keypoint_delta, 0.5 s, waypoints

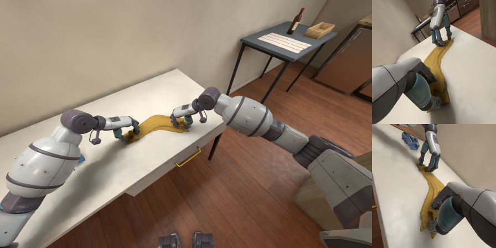R -27 589 440, -6 100 1, -96 -6 28, 41, tips 21 26 153, 29 87 155, 6 89 155. L -302 589 375, 3 100 4, -68 5 -73, 42, tips 21 -25 153, 30 -88 155, 6 -88 155. Base. Camera 748, 0 80 61, 100 0 0

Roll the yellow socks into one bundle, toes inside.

R495503502481499506517501495t500508500i500488500m500489500 L503505504513499514490500490t500492500i500511500m500509500 B500500500
